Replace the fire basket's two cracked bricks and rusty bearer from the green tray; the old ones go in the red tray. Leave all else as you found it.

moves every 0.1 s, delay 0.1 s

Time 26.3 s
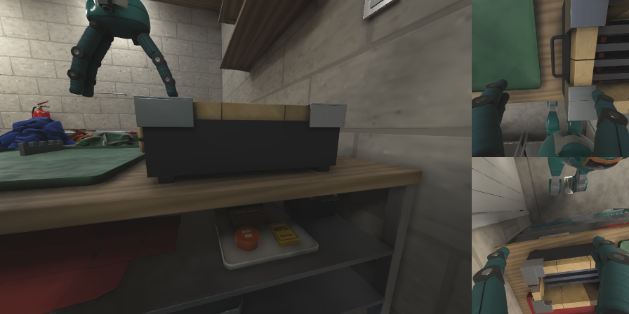C510 R529460294500600500401500486126t500425646i512574647m488574647e596409262 L452482325500600500599500513126t500575645i512426647m488426647e395455286 E493510

hold
R500497500 L500497500
R500491499e500492498 L500490500e502495500
R500484499501500500500e500483497 L500482499501500500500e503488500
R500477499e500479497 L501476499e503481498
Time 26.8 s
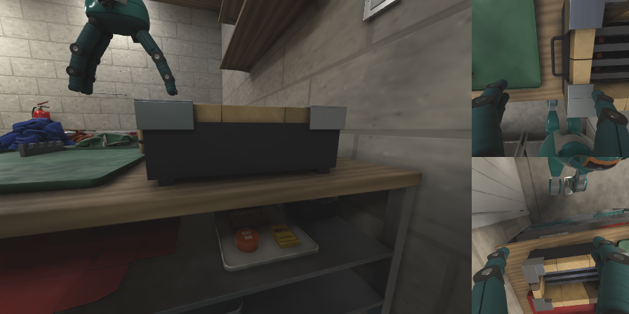C510 R529459293500600501401500486126t500425646i512574647m488574647e596409261 L452481324500600500599500513126t500575645i512426647m488426647e395456286 E493510

R500472499e499479497 L500472499e504478498
R500475499e499480498 L500475500e503479498
R500479499e500480498 L500479500e502479496
R500481500501500500500e501480498 L500481500501500500500e502479495
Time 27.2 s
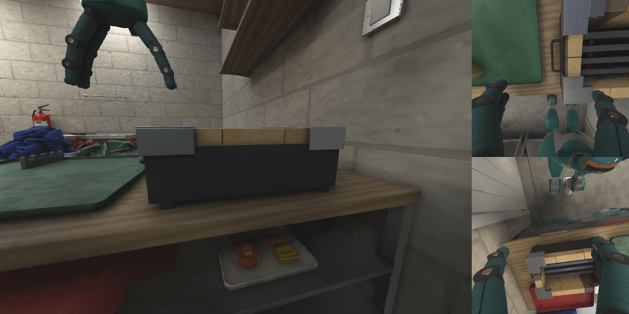C510 R529458292500600501401500486126t500425646i512574647m488574647e596410259 L452479323500600501599499513126t500575645i512426647m488426647e397457284 E493510

R500480500e501480498 L500480500e502478495
R500481500e500480499 L500480500e503478495
R500481500e500481500 L500481500e503477494
R500483501e501483502 L500483500e503478493
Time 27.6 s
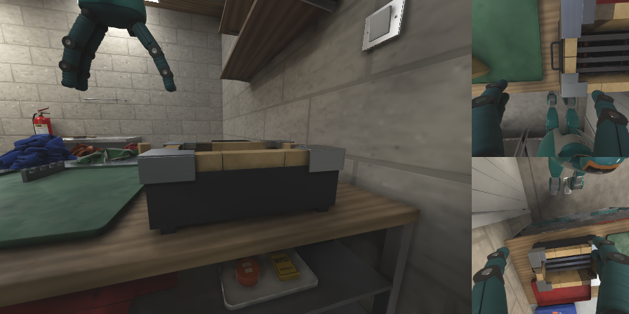C510 R530459290500600502401500486126t500425646i512574647m488574647e596411257 L452481322500600502599499513126t500575645i512426647m488426647e398458281 E493510

R500489502499500500500e501484503 L499491501499500500500e503483493
R500497503498500500500e500490504 L500499502498500500500e502491495
L500504501
R500503501
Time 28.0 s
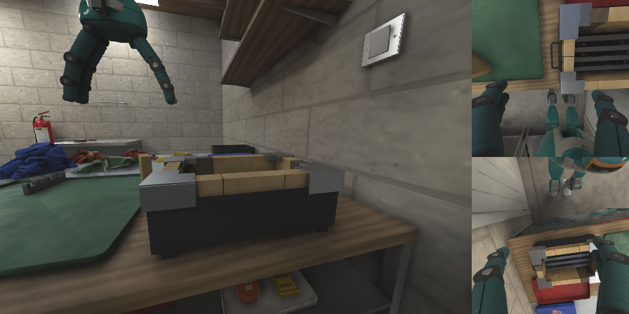C510 R530465290500600500401500486126t500425646i512574647m488574647e596414257 L452487321500600500599500513126t500575645i512426647m488426647e400459277 E493510

L500497500
hold
hold
B501502501
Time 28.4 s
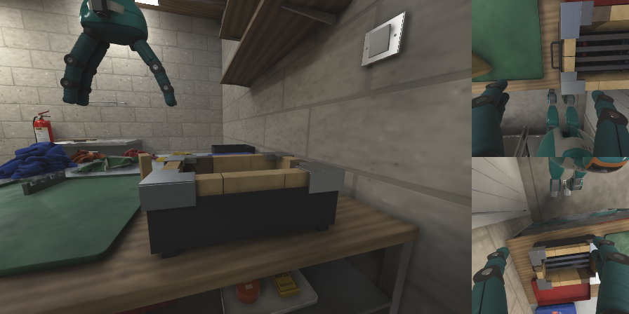C510 R530465290500600500401500486126t500425646i512574647m488574647e596414257 L452487321500600500599500513126t500575645i512426647m488426647e400459277 E493510

R500499500 B502506504
B503510507
R498499500 B505515510
B507520514
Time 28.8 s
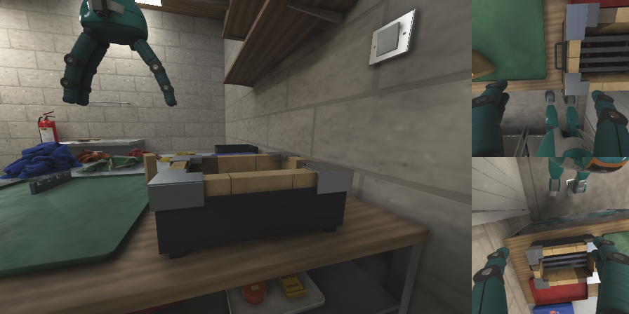C510 R530464290500600500401500486126t500425646i512574647m488574647e597414257 L452487321500600500599500513126t500575645i512426647m488426647e400459277 E493510

B508524517
B509527518
B510529520
B510532522
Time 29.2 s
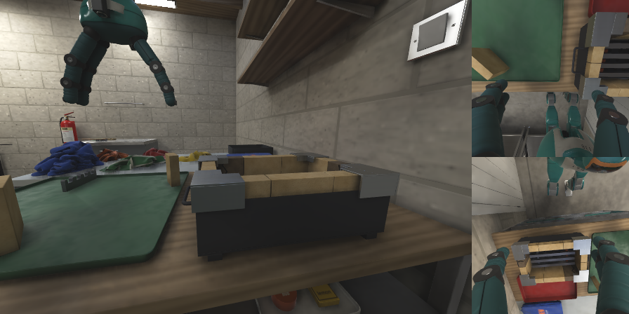C510 R530464290500600500401500486126t500425646i512574647m488574647e598414256 L452487321500600500599500513126t500575645i512426647m488426647e402459277 E493510

B511534524
B512536525
B512537525
B512537525
